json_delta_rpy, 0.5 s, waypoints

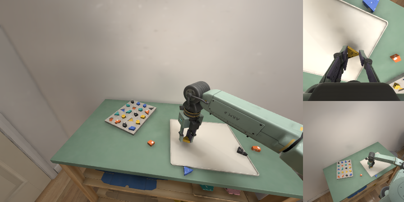R 614 -112 58, 0 0 -100, -32 95 0, 31. Base. Camera 245 10 492, 84 10 -54, 11 -99 0

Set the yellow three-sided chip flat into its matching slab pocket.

{"arm": {"position": {"x": 40.8, "y": 89.7, "z": 12.8}, "rotation": {"roll": 0.2, "pitch": -0.1, "yaw": -30.8}, "grip": 0.21}, "base": {"forward": 0.2, "left": -0.1, "turn_left": 0.0}}
